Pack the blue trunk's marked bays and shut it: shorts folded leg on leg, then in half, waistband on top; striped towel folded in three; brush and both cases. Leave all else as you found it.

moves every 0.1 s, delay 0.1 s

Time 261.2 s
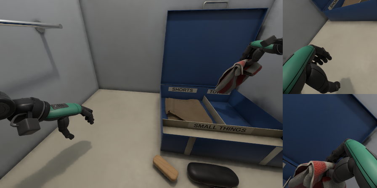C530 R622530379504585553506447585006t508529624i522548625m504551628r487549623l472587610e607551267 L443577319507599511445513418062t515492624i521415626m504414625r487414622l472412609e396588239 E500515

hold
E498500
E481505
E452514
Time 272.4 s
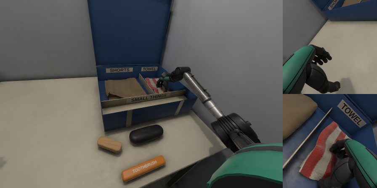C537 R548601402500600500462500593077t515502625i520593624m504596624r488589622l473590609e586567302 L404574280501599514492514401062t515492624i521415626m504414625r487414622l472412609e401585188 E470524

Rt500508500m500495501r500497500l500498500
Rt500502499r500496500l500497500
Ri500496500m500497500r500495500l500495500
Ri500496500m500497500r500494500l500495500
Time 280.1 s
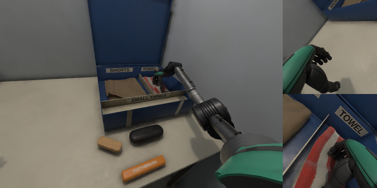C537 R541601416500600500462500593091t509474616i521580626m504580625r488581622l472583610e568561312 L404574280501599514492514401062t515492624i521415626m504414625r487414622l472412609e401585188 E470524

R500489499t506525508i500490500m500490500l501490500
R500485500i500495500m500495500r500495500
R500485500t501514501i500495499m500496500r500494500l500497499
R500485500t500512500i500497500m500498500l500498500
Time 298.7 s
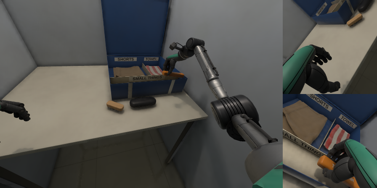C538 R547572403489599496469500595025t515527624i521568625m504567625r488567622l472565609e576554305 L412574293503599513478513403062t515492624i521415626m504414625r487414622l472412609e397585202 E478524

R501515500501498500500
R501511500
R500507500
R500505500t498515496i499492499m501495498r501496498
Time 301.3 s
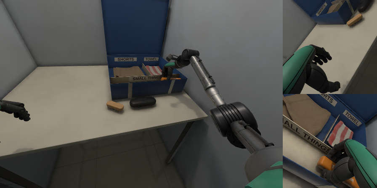C538 R548583403493600499467499594028t514524625i521568625m504566624r488567621l472566609e578560303 L412574293503599513478514403062t515492624i521415626m504414625r487414622l472412609e397585202 E478524

Rt500498500i500503500m500505501l500503500
Rm500506501
Rt500497500m500507501
Rm500508501
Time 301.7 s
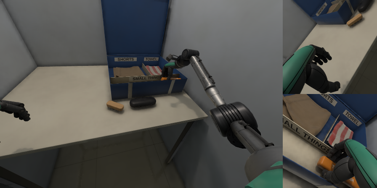C538 R548583403493600499467499594030t514523625i521571626m505567624r488570621l472570609e578560303 L412574293503599513478514403062t515492624i521415626m504414625r487414622l472412609e397585202 E478524

Rm500509501
Rt499496500
Rm500511502
hold
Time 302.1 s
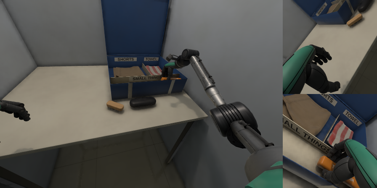C538 R548583403493600499467499595030t514524624i521571626m505567623r488570621l472570609e578560303 L412574293503599513478514403062t515492624i521415626m504414625r487414622l472412609e397585202 E478524

Rt499495500m500512502
Rt499494500m500513502
Rm500514502
Rt499493500
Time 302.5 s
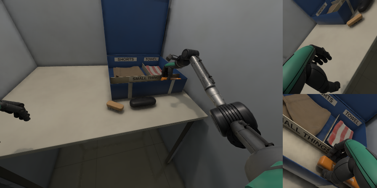C538 R548583403493600499467499595030t514524624i521571626m505567624r488570621l472570609e578560303 L412574293503599513478514403062t515492624i521415626m504414625r487414622l472412609e397585202 E478524

Rt499492500m500515502
R499500501t499491500m500516502
R499493501
R499486501500500499500t498490501m500517503
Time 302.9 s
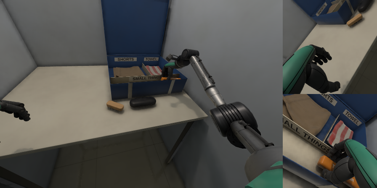C538 R548583403494600499468499595029t514525624i521571626m505568624r488570621l472570609e578560303 L412574293503599513478514403062t515492624i521415626m504414625r487414622l472412609e397585202 E478524

R499482500t499490501m500516503
R499482500500501499500t500499500m500502501l500502500
R499481499500501499500t501505500m500491499r500501500l500504500
R499481499t502506500m499489499
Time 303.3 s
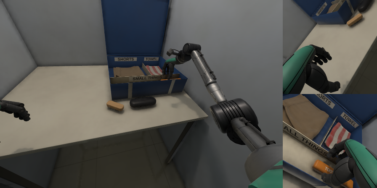C538 R547576403495600499469500595045t513516624i521571626m505582627r488570621l472571609e577557304 L412574293503599513478513403062t515492624i521415626m504414625r487414622l472412609e397585202 E478524

R499482499500501498500m499492499r500501500
R500483500t501502500l501501500
R500489500
R500495500
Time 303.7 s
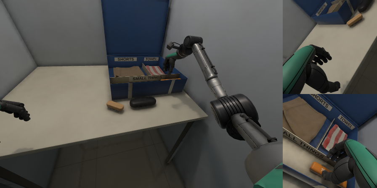C538 R547568403497600499470500595035t515521624i521571626m504572625r487571621l472574609e576554306 L412574293503599513478514403062t515492624i521415626m504414625r487414622l472412609e397585202 E478524

hold
Rr500501500
R499500498t500498500i500503500m500503500r500503500l500502500
R493500488501500500500t500492500i500509500m500508500r500509500l500508500
R486501477502500500500t500487500i500514500m500513500r500513500l500513500
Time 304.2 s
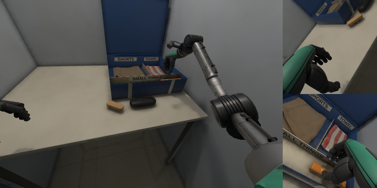C538 R547568402497600499469500595036t515521624i521572626m504572625r487573621l473575609e576553306 L412574293503599513478513403062t515492624i521415626m504414625r487414622l472412609e397585202 E478524

R482501471502500499500t500484500i500516500m500516500r500516500l500513499e518517487
R481501470502500499500t500484500i500515500m500515500r500515500l500511498
R481501471l500507498
R482501471501500500500l500505498
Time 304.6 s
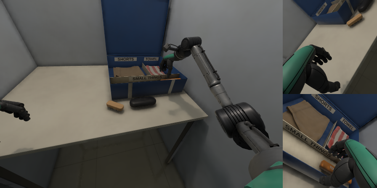C538 R540568392498600503470497595072t515504625i521591626m504590626r487591621l472592608e582560301 L412574293503599513478513403062t515492624i521415626m504414625r487414622l472412609e397585202 E478524

R482501471502500500500
R482501471
R482500471501500500500
R481501472502500500500
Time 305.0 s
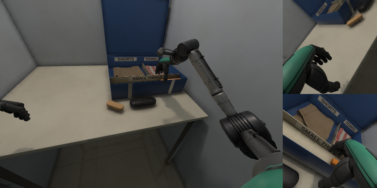C538 R533569380498600505470494595082t515498625i521595626m504595625r487595621l472596606e586565297 L412574293503599513478513403062t515492624i521415626m504414625r487414622l472412609e397585202 E478524

R480504475
R478507479
R476508482500499501500
R475508482501499501500
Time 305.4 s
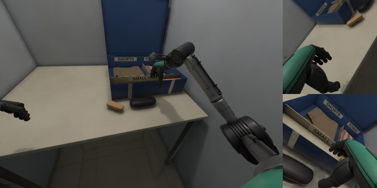C538 R524570370498600508470492595082t515498625i521595626m504595625r487595621l472596606e587568295 L412574293503599513478514403062t515492624i521415626m504414625r487414622l472412609e397585202 E478524

R476508482
R476508482501500500500
R476508482501500500500
R477509483
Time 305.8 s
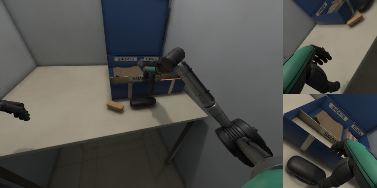C538 R514574362497600509469490595082t515498625i521595626m504595625r487595621l472596606e584571294 L412574293503599513478513403062t515492624i521415626m504414625r487414622l472412609e397585202 E478524

R482512488
R488515494
R491517498
R492518498
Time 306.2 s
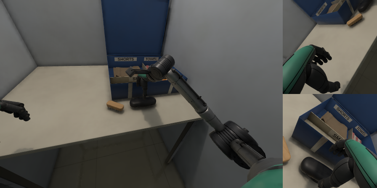C538 R506579357497599510469490595082t515498625i521595626m504595625r487595621l472596606e581575294 L412574293503599513478514403062t515492624i521415626m504414625r487414622l472412609e397585202 E478524

R492518498
R492516498
R495510499
hold
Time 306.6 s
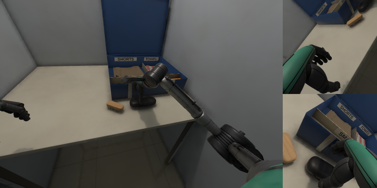C538 R503586357497600510469490595082t515498625i521595626m504595625r487595621l472596606e580577292 L412574293503599513478513403062t515492624i521415626m504414625r487414622l472412609e397585202 E478524

R500500500
hold
R500500500
R500504502
R500509504
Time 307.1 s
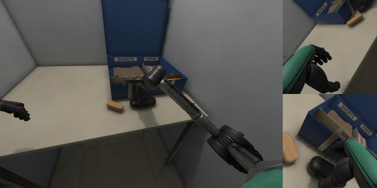C538 R502587357497599510469490595082t515498625i521595626m504595625r487595621l472596606e579578292 L412574293503599513478514403062t515492624i521415626m504414625r487414622l472412609e397585202 E478524

R499512504
R499511504
R500511502
R500511501
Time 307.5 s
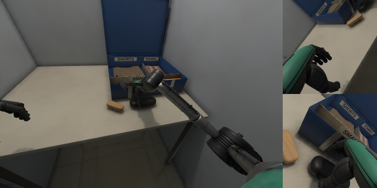C538 R502592358497600510469490595082t515498625i521595626m504595625r487595621l472596606e579579291 L412574293503599513478513403062t515492624i521415626m504414625r487414622l472412609e397585202 E478524

R500511500
R500510500
R500510500
R500510500
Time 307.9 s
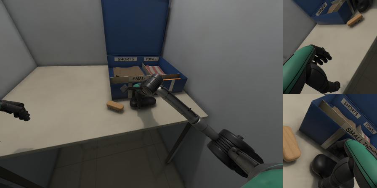C538 R502597358497599510469490595082t515498625i521595626m504595625r487595621l472596606e580580289 L412574293503599513478514403062t515492624i521415626m504414625r487414622l472412609e397585202 E478524

hold
R500502499
Re503497500
hold
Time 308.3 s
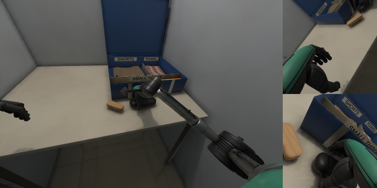C538 R502599358497600510469490595082t515498625i521595626m504595625r487595621l472596606e580581289 L412574293503599513478514403062t515492624i521415626m504414625r487414622l472412609e397585202 E478524

hold
Rt500502500i500499500m500497500r500497500l500498501
R500499501t500508500i500493500m500492500r500491500l500493503
Rt500511500i500489500m500488500r500487500l500489503
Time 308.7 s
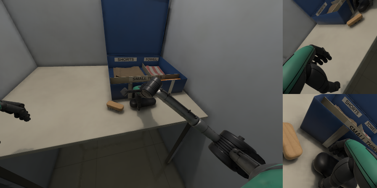C538 R502600358497599510469490595079t515500625i521594626m504593625r487593621l472595607e581581289 L412574293503599513478513403062t515492624i521415626m504414625r487414622l472412609e397585202 E478524

R500499501t500511500i500490500m500488500r500488500l500489502
Rt500510500i500490500m500495500r500495500l500496500
Rt500503500i500496500m500496500r500497500l500497499
Rt500498500i500500499m500499500r500498500l500497500
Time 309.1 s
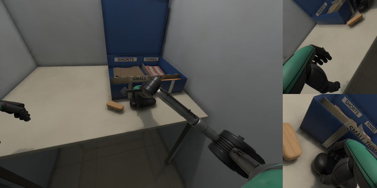C538 R502599359497599510469490595055t515511625i521581626m504582626r487581621l472584609e581581289 L412574293503599513478514403062t515492624i521415626m504414625r487414622l472412609e397585202 E478524

Rt500507499i500497499m500497499r500496500l500495500
Rt501517498i500492499m500495499
Rt501523496i500489499m501493498
Rt501520497r500497500
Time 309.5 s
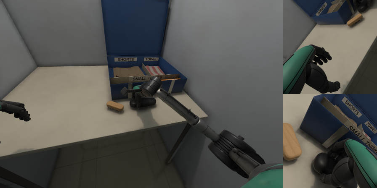C538 R502599359497599510469490595052t515513624i521579625m504580625r487578621l472579609e580581289 L412574293503599513478514403062t515492624i521415626m504414625r487414622l472412609e397585202 E478524

Ri500488499m500490499l500496500
Rt500515498i500490499m500492499
R500500501t499513498i500492499m500493499
Rt499510499i500494499m500495499
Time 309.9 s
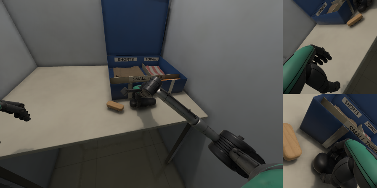C538 R502599359497599510469490595050t516514624i521578625m504579625r487577622l472575609e581581289 L412574293503599513478514403062t515492624i521415626m504414625r487414622l472412609e397585202 E478524

R500500500t499508500i500496500m500496500
Rt499507500i500497500
Rt499507500
Rt499506500i500498500r500499500
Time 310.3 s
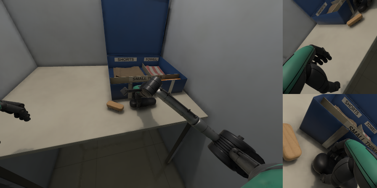C538 R502599359497599510469490595051t515512625i521578625m504579626r487577622l472575609e580581289 L412574293503599513478514403062t515492624i521415626m504414625r487414622l472412609e397585202 E478524

Rm500497500
Rt499506499m500497499
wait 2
R501497499t500508500i500497500
R501494499t500509500
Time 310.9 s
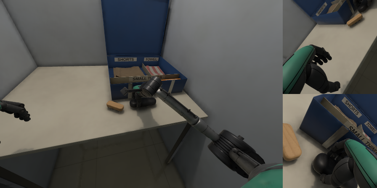C538 R502599359497599510469490595052t515512624i521578625m504579625r487577622l472575609e580581289 L412574293503599513478514403062t515492624i521415626m504414625r487414622l472412609e397585202 E478524

R501491499
R501491498i500496499m500496499l500499500
R501491498m500496500r500499500l500498500
R501492498t500501499i500501500m500501500r500502500l500506500
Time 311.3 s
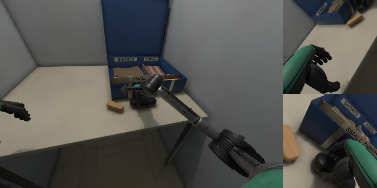C538 R502596358497599510469490595042t515519624i521576625m504576625r487576622l472574609e581580290 L412574293503599513478514403062t515492624i521415626m504414625r487414622l472412609e397585202 E478524

R501491499t500495500i500504501m500504501r500503500
R501492499
R501495499
Rt500499500
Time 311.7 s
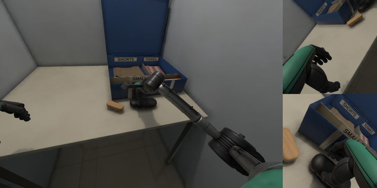C538 R503593358497599510469490595046t515517624i521578626m504578625r487578622l472580609e580579290 L412574293503599513478514403062t515492624i521415626m504414625r487414622l472412609e397585202 E478524

hold
Rt500497500i500503500m500503500r500503500l500504500
R500499500500502500500t500491500i500509500m500508500r500509500l500509500
R501499501500505500500t500486500i500513500m500513500r500514500l500512498
R501499501500506500500t500488500i500512500m500512500r500512500l501509498
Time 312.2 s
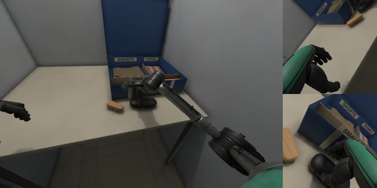C538 R503593358498600510470490595055t515512624i521582626m504582626r487582622l472586610e580579290 L412574293503599513478514403062t515492624i521415626m504414625r487414622l472412609e397585202 E478524

R501500501500505500500l501505498
R501500501500505500500
R501500501500505500500
R501499500500505500500
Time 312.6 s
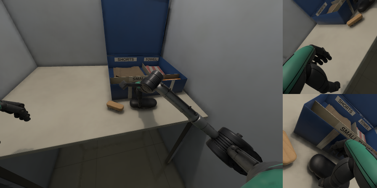C538 R503592358498599510478490597078t515500624i521594626m504594626r487594622l473595607e579579291 L412574293503599513478514403062t515492624i521415626m504414625r487414622l472412609e397585202 E478524

R501499501500505500500
R501499501500505501500
R501500501500504500500
hold
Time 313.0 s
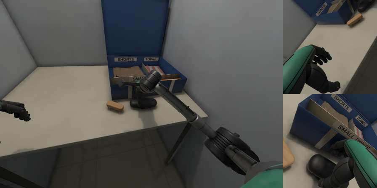C538 R504592359498599510485490598079t515500624i521594626m504594626r487594622l473595607e577580291 L412574293503599513478514403062t515492624i521415626m504414625r487414622l472412609e397585202 E478524

R500499500500501500500
hold
hold
R500504500
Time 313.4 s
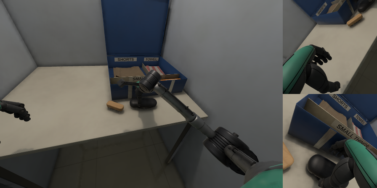C538 R504592359499599510487490599079t515500624i521594626m504594626r487594622l473595607e577580291 L412574293503599513478514403062t515492624i521415626m504414625r487414622l472412609e397585202 E478524

R500507500
R500509500
R500509500
R501509500
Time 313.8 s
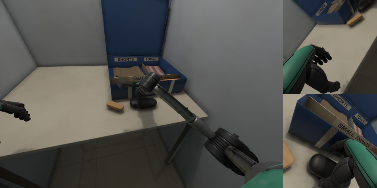C538 R504595359499599510487490599079t515500624i521594626m504594626r487594622l473595607e577581291 L412574293503599513478514403062t515492624i521415626m504414625r487414622l472412609e397585202 E478524

R501508500
R500508500
R500509500
R500509500
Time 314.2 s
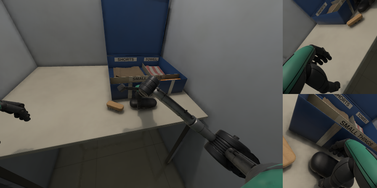C538 R504598359499599510487490599079t515500624i521594626m504594626r487594622l473595607e578582289 L412574293503599513478514403062t515492624i521415626m504414625r487414622l472412609e397585202 E478524

R500508500
hold
hold
R500500500
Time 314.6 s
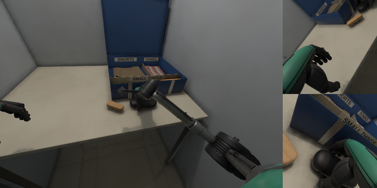C538 R504602359499600510487490599079t515500624i521594626m504594626r487594622l473595607e578583288 L412574293503599513478514403062t515492624i521415626m504414625r487414622l472412609e397585202 E478524

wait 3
R500500500t500506500i500496500m500495500r500495500l500495502
R500501501t500512500i500491500m500489500r500489500l500490502
Rt500512500i500490500m500488500r500488500l500489502
R500500501t500499500i500490500m500489500r500489500l500495500
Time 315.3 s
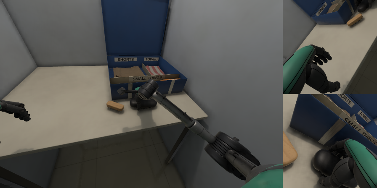C538 R504602359499600510487490599064t515507624i521587626m504586626r487587622l473587609e578583288 L412574293503599513478514403062t515492624i521415626m504414625r487414622l472412609e397585202 E478524

Rt500499500i500502500m500500499r501500500l500498500
Rt500511499i500500499m500501499r500499500
Rt501523498i500495499m500498499r500497499
Rt501527496i499489499m500494499r500497499
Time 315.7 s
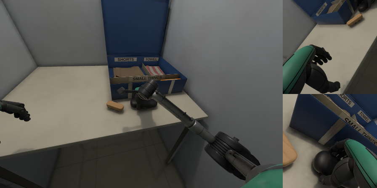C538 R504602360499600510487490599057t516511624i521584625m504584625r487583622l473583609e578583288 L412574293503599513478514403062t515492624i521415626m504414625r487414622l472412609e397585202 E478524

Rt500522497m501492499r501495499
Rt500525495i500486498m501488498l500495500
Rm501487498
Rt500525495i500486499r500495500l500498500
Rm500489498r500495500
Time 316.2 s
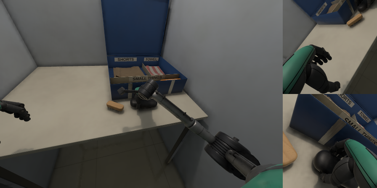C538 R504602360499599510487490599053t516514624i521581625m504582625r488582621l473580609e578583288 L412574293503599513478514403062t515492624i521415626m504414625r487414622l472412609e397585202 E478524

hold
Rt499525495i500489499m500491499
Rt499524496
Rt499525495
Rt499526495i499488499m501490498
hold
R500497499t498527494
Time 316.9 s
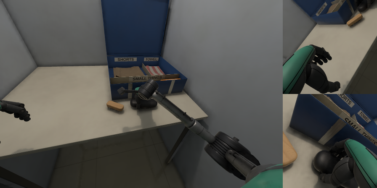C538 R504602360499599510487490599053t516513625i521581625m504581625r487581622l473580609e578583288 L412574293503599513478514403062t515492624i521415626m504414625r487414622l472412609e397585202 E478524

R500495499
R501493499
R501492499
R500492499
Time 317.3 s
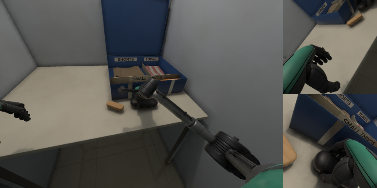C538 R504600359499600510487490599052t516514624i521581626m504581625r487582622l473580609e578582289 L412574293503599513478513403062t515492624i521415626m504414625r487414622l472412609e397585202 E478524

R500492498
R500492498
R501493499
R500495499
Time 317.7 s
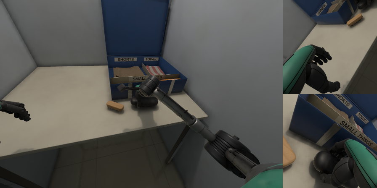C538 R504597359499599510487490599052t516514624i521581626m504581625r487582622l473580609e578582289 L412574293503599513478513403062t515492624i521415626m504414625r487414622l472412609e397585202 E478524

hold
hold
hold
R502490500500499501500
R503480500499498501500
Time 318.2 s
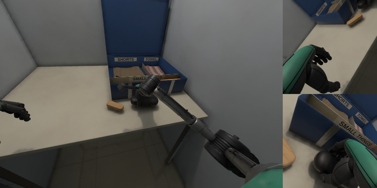C538 R504597359499599510487490599052t516514624i521581626m504581625r487582622l473580609e577582290 L412574293503599513478513403062t515492624i521415626m504414625r487414622l472412609e397585202 E478524

R503475500499498501500
R502475500498498502500
R502475500498498502500
R503475500498498502500e500489508
